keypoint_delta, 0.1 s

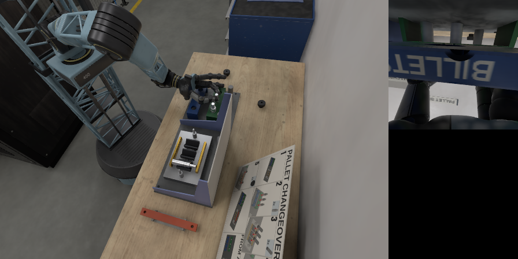R 12 756 689, 91 17 -39, 39 0 92, 10, tips 0 -18 175, 30 95 176, 0 15 177, -30 95 176. Camera 849, -9 83 55, 99 11 0

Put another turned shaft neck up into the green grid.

R500501499498500497502500505t500499500i500500500m500500500r500500500
